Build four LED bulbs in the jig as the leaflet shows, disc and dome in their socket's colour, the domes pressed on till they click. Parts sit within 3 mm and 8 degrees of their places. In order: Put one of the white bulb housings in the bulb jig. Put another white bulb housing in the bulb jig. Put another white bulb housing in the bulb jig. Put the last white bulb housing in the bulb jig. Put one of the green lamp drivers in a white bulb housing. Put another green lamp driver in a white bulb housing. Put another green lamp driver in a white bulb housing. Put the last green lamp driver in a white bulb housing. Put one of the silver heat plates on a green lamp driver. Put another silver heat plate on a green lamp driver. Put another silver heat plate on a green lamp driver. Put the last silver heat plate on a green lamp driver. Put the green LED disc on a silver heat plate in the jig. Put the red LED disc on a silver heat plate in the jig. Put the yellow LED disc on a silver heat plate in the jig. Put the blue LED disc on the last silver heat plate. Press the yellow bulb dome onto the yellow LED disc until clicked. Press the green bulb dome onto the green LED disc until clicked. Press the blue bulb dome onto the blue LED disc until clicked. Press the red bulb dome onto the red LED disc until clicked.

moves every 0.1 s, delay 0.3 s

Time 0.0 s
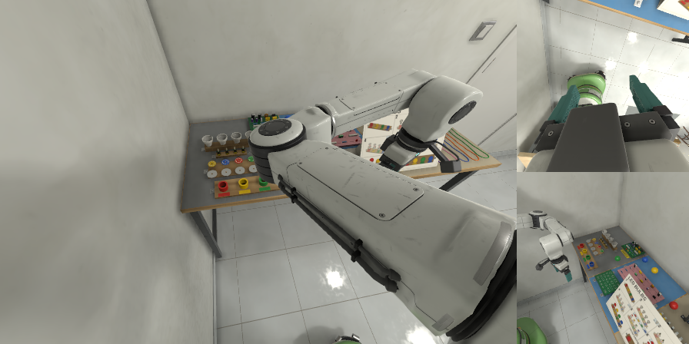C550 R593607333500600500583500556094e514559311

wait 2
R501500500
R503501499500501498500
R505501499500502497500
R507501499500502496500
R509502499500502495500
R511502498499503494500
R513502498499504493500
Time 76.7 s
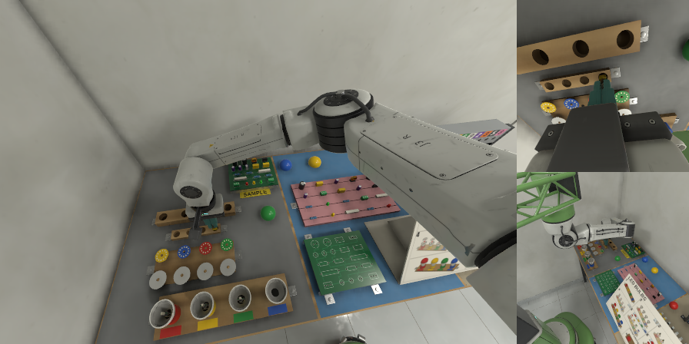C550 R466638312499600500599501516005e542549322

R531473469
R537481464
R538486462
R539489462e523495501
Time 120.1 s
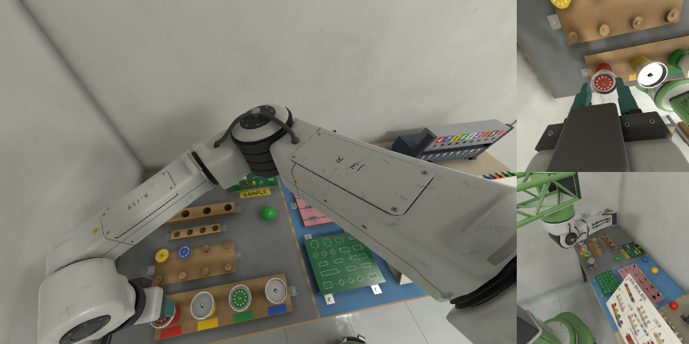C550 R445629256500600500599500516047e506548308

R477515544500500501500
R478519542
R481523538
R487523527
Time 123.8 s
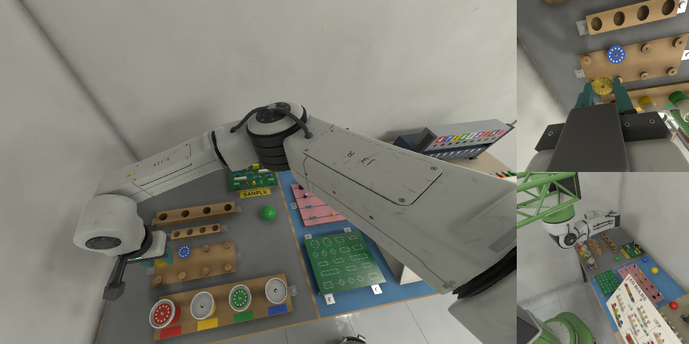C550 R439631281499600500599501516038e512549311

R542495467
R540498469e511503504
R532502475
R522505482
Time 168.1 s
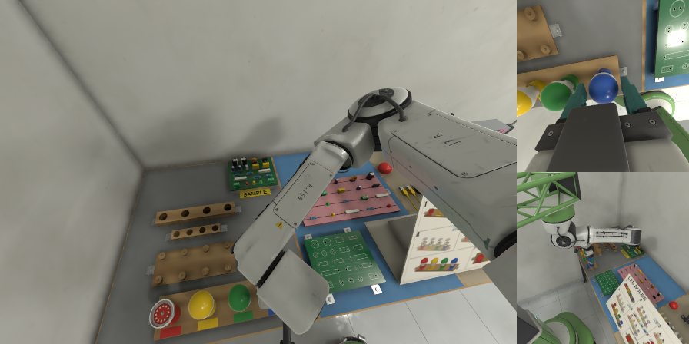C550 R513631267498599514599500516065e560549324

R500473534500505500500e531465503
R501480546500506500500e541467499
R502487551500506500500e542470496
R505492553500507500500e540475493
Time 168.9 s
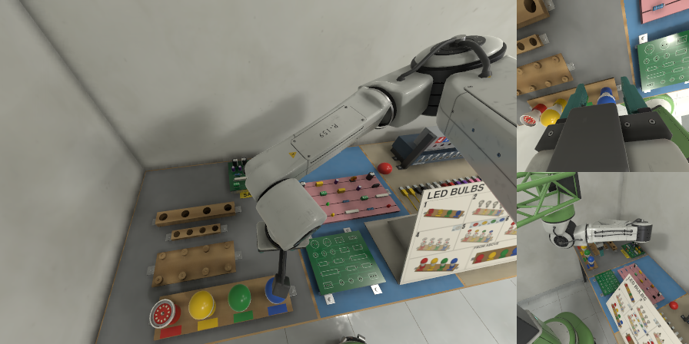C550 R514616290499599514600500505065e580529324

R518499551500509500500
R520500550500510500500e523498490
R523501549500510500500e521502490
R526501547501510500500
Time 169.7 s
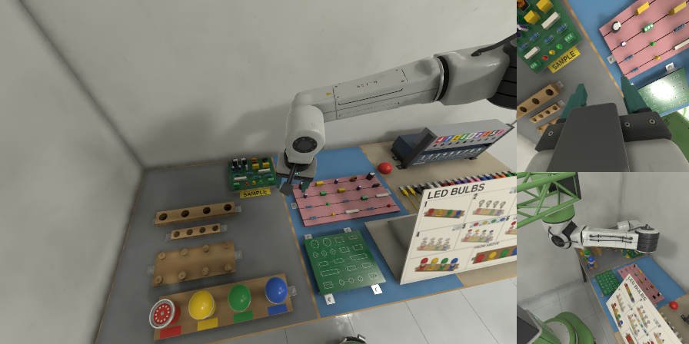C550 R529614334503599513597500477065e602523316

R539504538501510500500
R541505535500510500500
R543505532500510500500
R546506529501510500500
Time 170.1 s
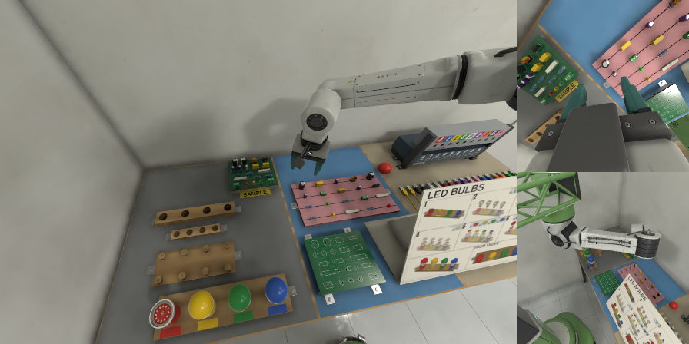C550 R543616352505599513593500462065e608524312

R547506526501510500500
R548506523500510500500
R549506521500510500500
R551507518501510500500
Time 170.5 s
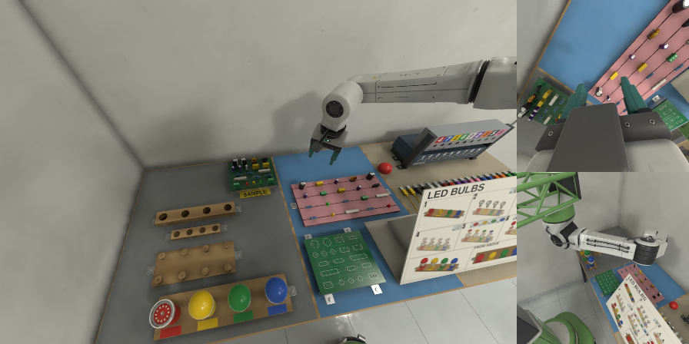C550 R562618366507599512586500449065e614527308

R551508515501509500500
R552509512500508499500
R553509510500508499500
R553509507500508500500
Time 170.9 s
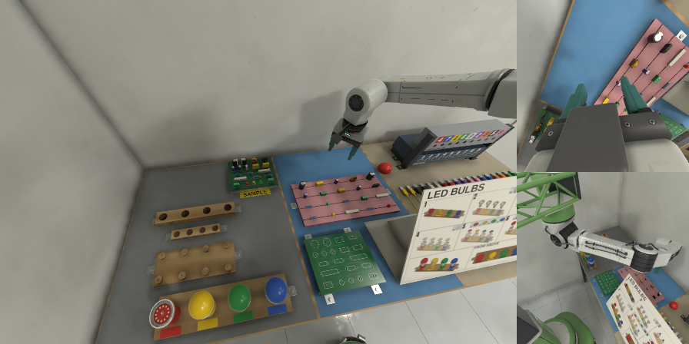C550 R583621375508599511578500437065e618530304

R553511504500507500500
R553512502501507500500
R552514500501506500500
R551516498
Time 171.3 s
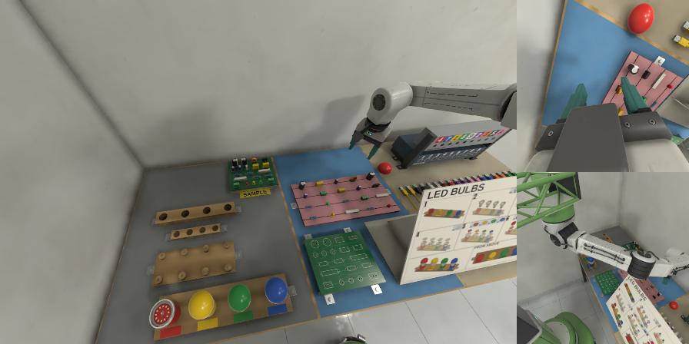C550 R605625379510599509569500428065e622535301

R547519497500501499500
R534520497
R520518497
R509511498
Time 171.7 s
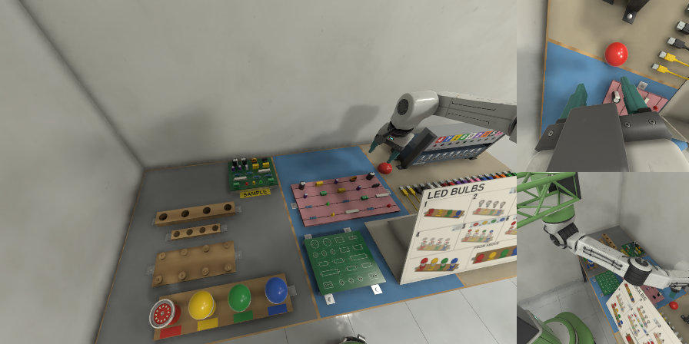C550 R627631379510599509564500423065e624542298

hold
R500500500
hold
hold
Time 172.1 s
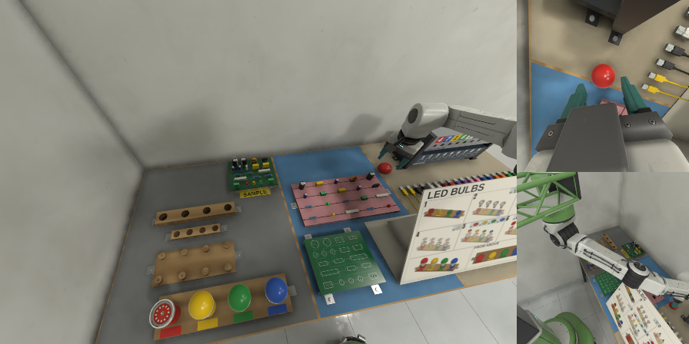C550 R638638378511599509563500423065e623548297

R501505501
R502512503
R502519503
R502521502
R502519502
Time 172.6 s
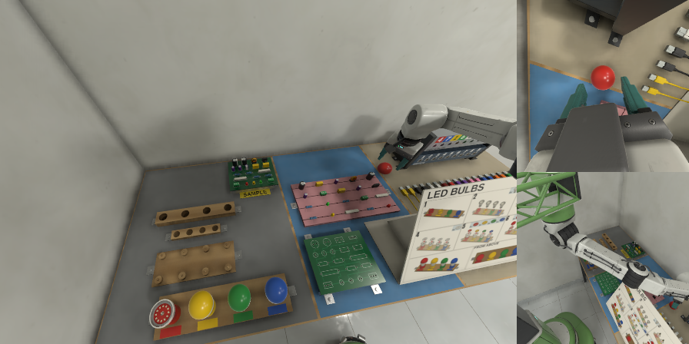C550 R638640378511599509564500423065e622549297

R501515502
R501508501
R500503500
hold
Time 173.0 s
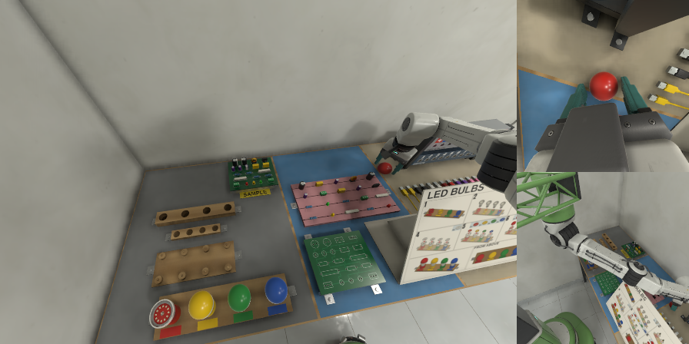C550 R639648380511599509563500423065e616556300

hold
R500499500500500500475
hold
hold
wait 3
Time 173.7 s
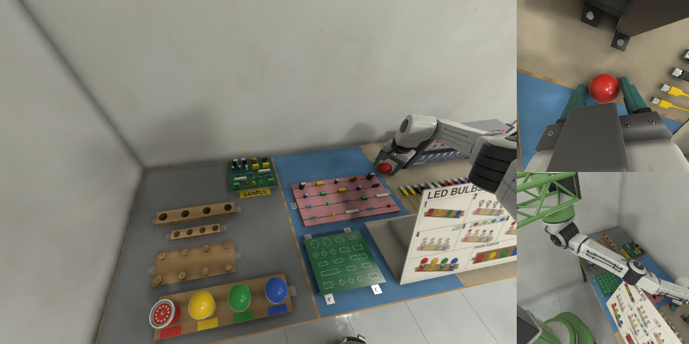C550 R639650380511599509564500423065e614558301

hold
hold
hold
hold
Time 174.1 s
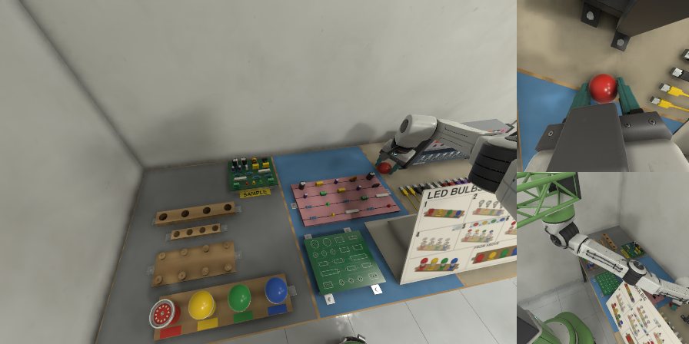C550 R639650380511599509564500423050e614558301

R500491499
R499481499
R495468496500499500500
R487462491500497501500
R477461484500495501500
R467466478499494501500
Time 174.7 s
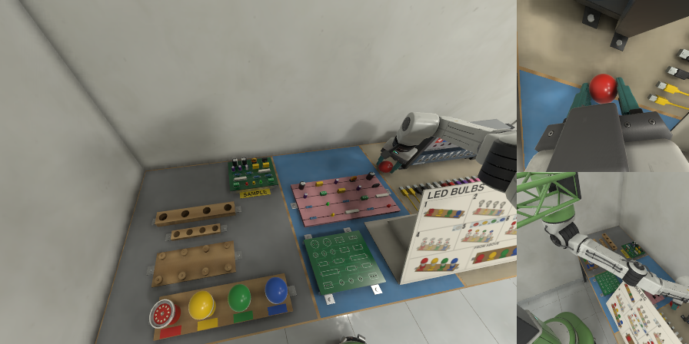C550 R639646379511599509563500423049e617555300

R459472474499494500500
R456477471499494500500e516475484
R454481470500493501500
R454484470500493501500
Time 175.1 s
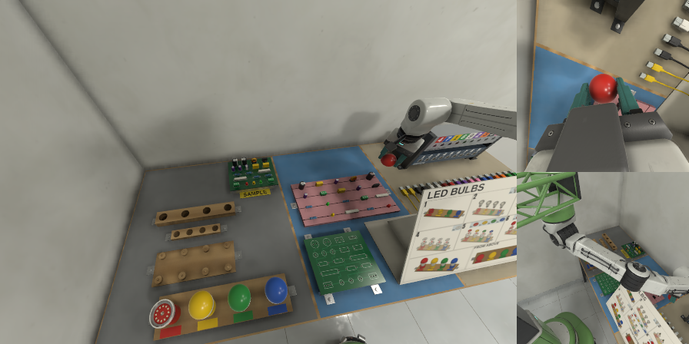C550 R630631374510599510568500427049e630540292

R453487470499492500500
R453489470499492500500
R453490470499492500500
R453491469499492501500
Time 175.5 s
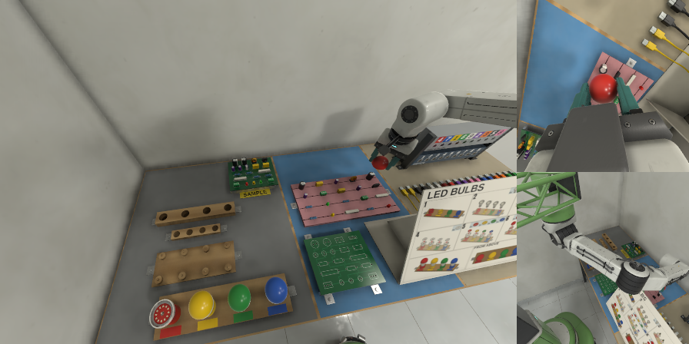C550 R611622361510599511575500434049e635530286

R452493469500492501500
R453493470500491500500
R453494470500491500500e491496512
R453495470499491500500e489498515
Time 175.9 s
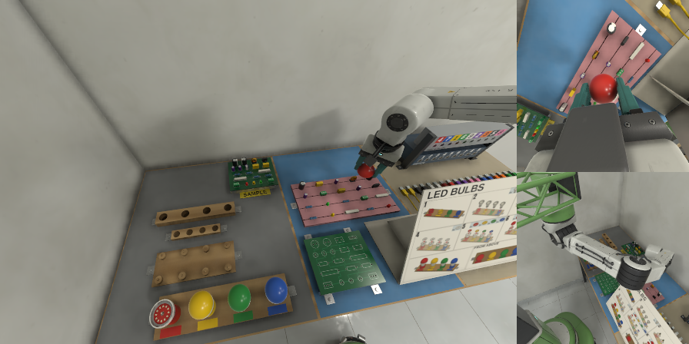C550 R591618349508599512582500443049e635523286

R452495469499491500500e485499519
R453496470500491500500e481499522
R453497470500491500500e480503523
R453496469499491500500
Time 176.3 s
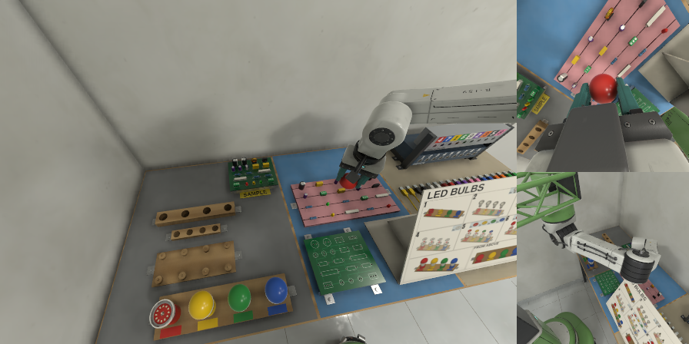C550 R571615336507599513589500454049e631521291

R453497469499491500500
R453498470500491501500
R453499470500491501500
R453499469500491500500
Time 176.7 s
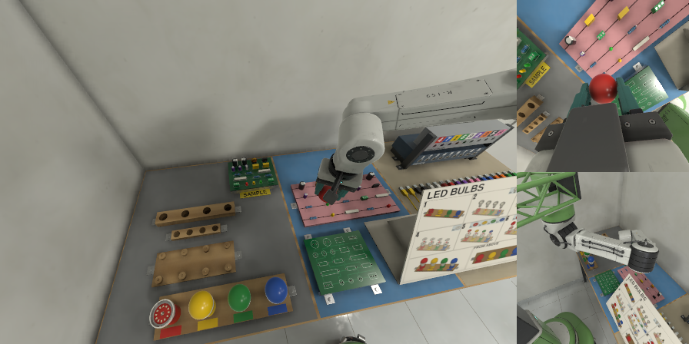C550 R551614323505599513594500466049e622521301

R453499469500491500500e451514529
R453499470500492500500
R453499470500492500500
R453500469500492500500
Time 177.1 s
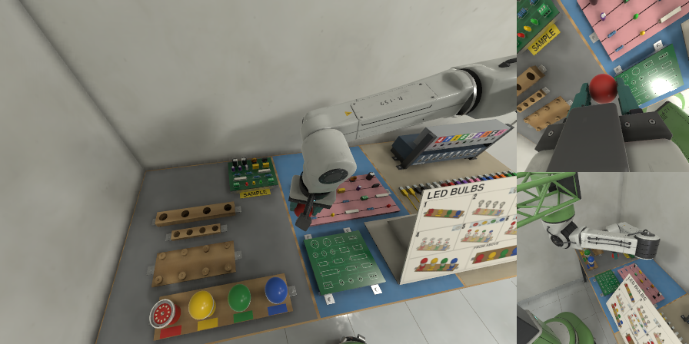C550 R531613310503599514598500479049e605525314

R453501469500492500500e438516514
R453501470499492500500e438517508
R453502470500492501500e437515503
R453503469500493501500
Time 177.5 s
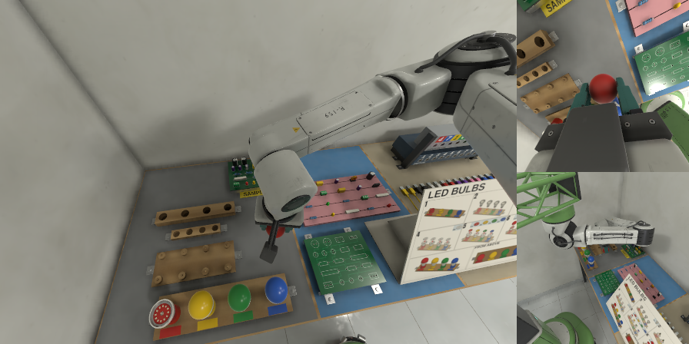C550 R509617298501599514600500492049e579534326

R453503469500493500500
R453503470500493500500
R453504470500494501500
R454505470500494501500e447513483
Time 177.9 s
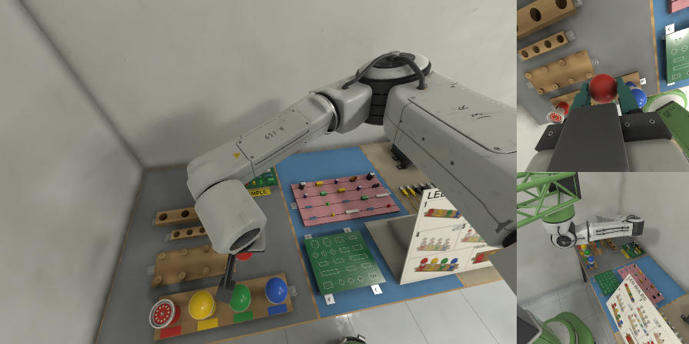C550 R493614286500599514600500501049e554537326

R454507470500495500500
R454508470500496500500
R455511470500497501500
R458515472
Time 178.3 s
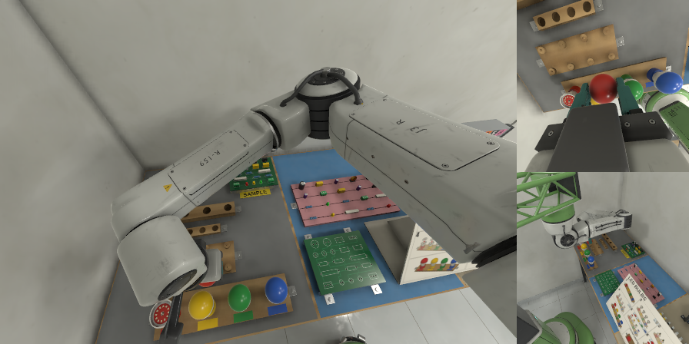C550 R471616271499599514599500512049e528541321

R468518479
R480517488
R492511495
R498504499500500500500
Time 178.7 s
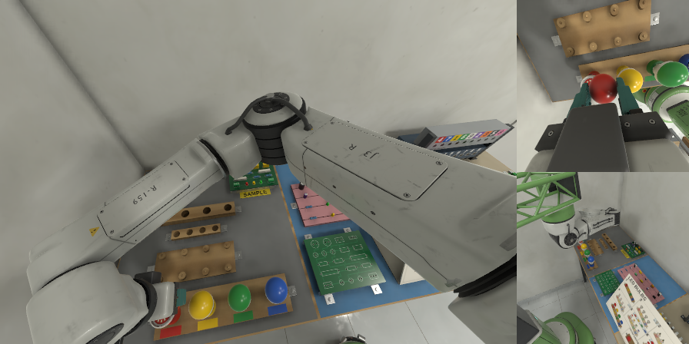C550 R452621259498599514599500516049e508545310

R500500500
hold
hold
R500504500
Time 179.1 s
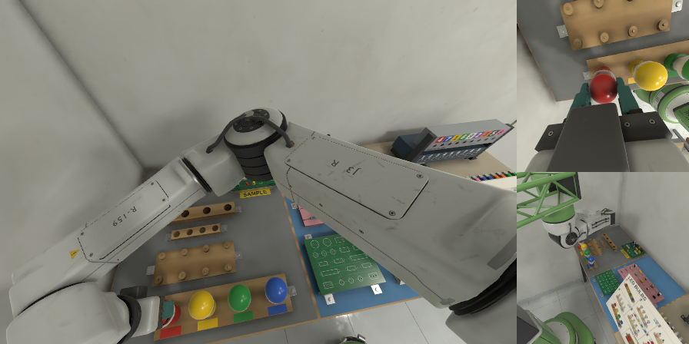C550 R446626255498599514599500516049e503548305

R500508499
R501511499
R501510500
R500509500
R500508500
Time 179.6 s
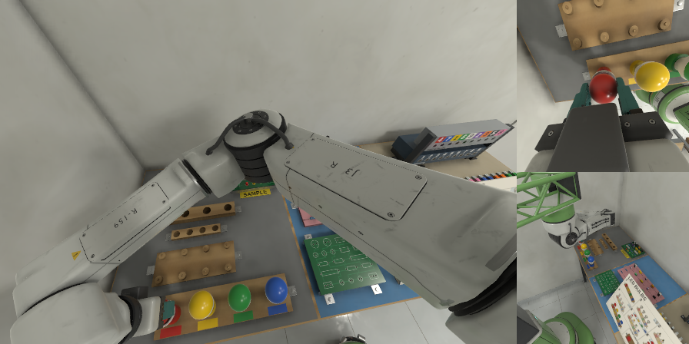C550 R446628255498599514599500516049e503549305

R500509500
R500512500
R501512500
hold
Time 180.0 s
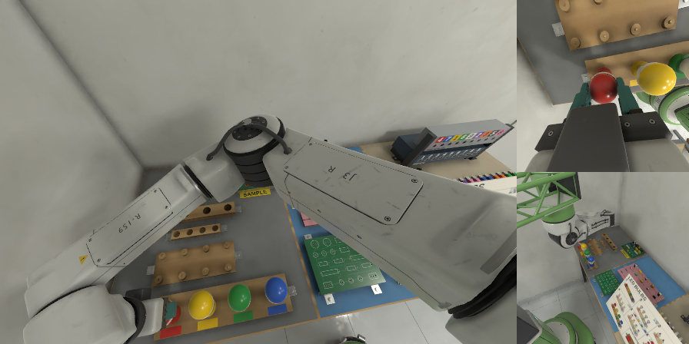C550 R446631255498599514599500516049e503551304

hold
R501505500
R501500501e503504501
R501497500
R501496500
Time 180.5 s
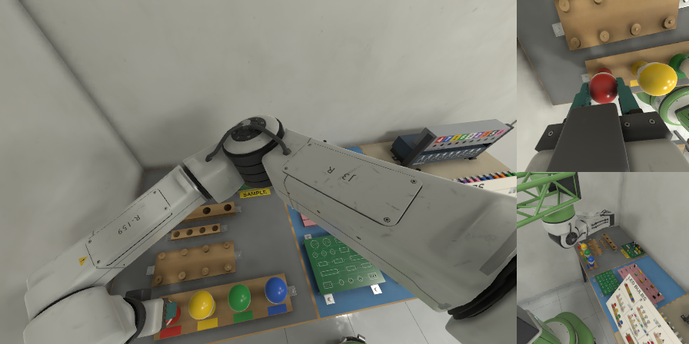C550 R446631255498599515599500516049e502551304

R500496500
hold
hold
hold
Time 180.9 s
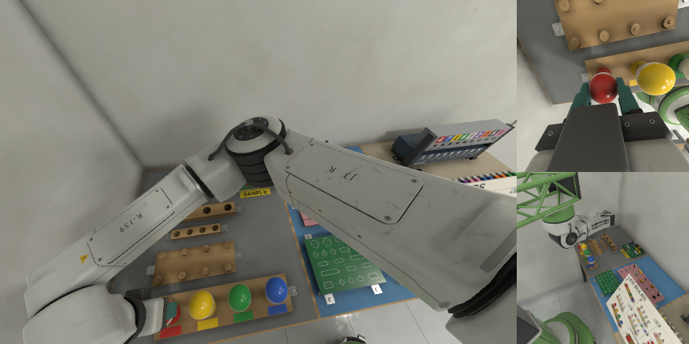C550 R446630255498599514599500516049e503551305

R500502500
R500503500500500500516
hold
R500501499
hold
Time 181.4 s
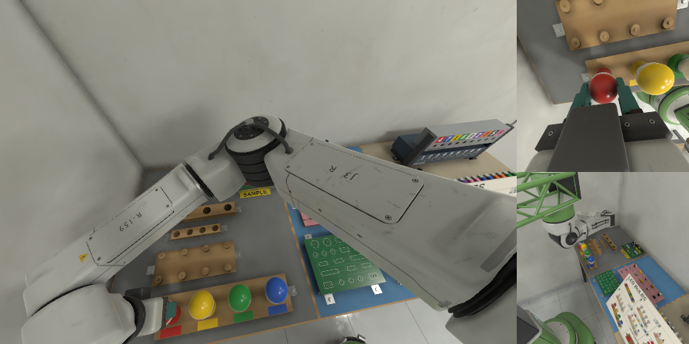C550 R446630255498599514599500516049e503551305

R501500500
hold
hold
hold
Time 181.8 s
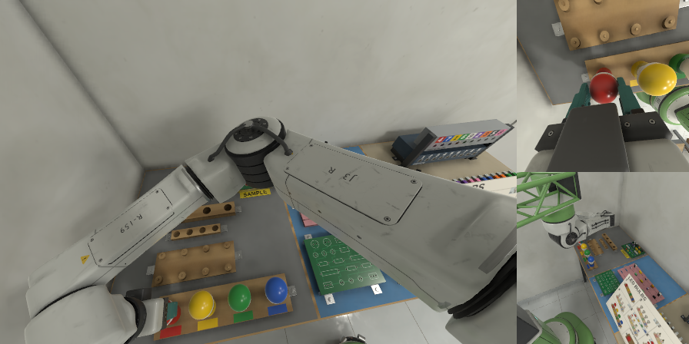C550 R446631255498599514599500516056e503552304

R500491500
R500480500
R500468500
R500459500
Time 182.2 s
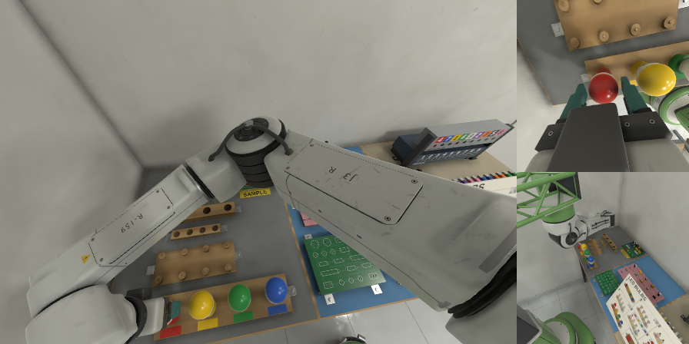C550 R447631255498599514599500516065e504552305

R500454500
R500455500
R500464500
R500475500e500491501
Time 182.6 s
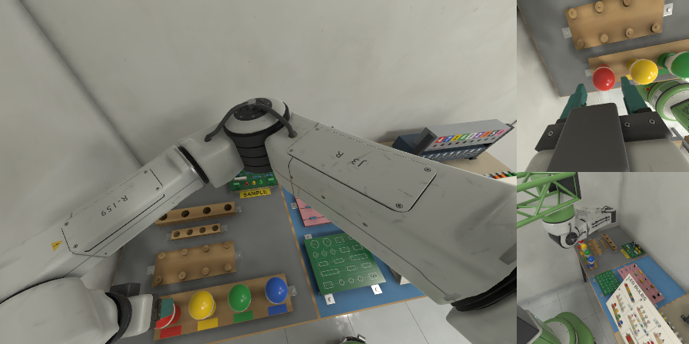C550 R446616255498599514599500516065e503544306

R500487500e500498500
Re500500500
hold
hold
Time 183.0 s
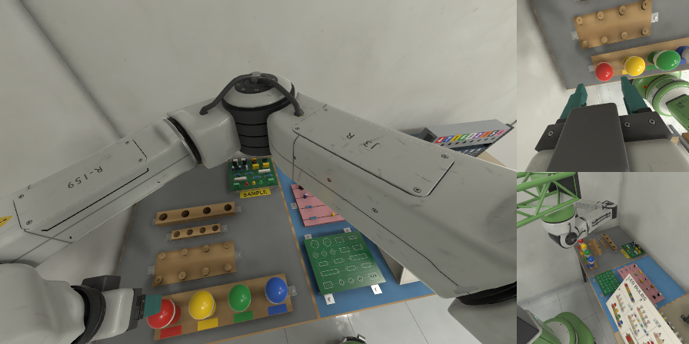C550 R446603255498599514599500516065e503536308

hold
hold
hold
hold
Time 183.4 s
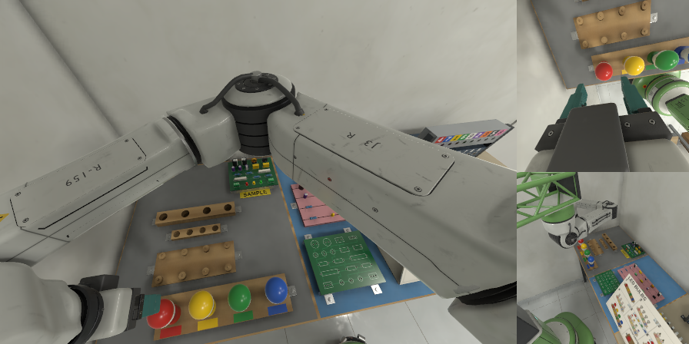C550 R446602255498599514599500516065e503536308

hold
hold
hold
hold
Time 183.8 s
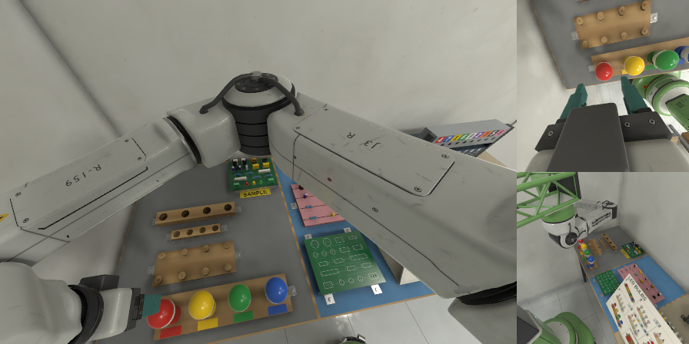C550 R446602255498599514599500516065e503536308

done
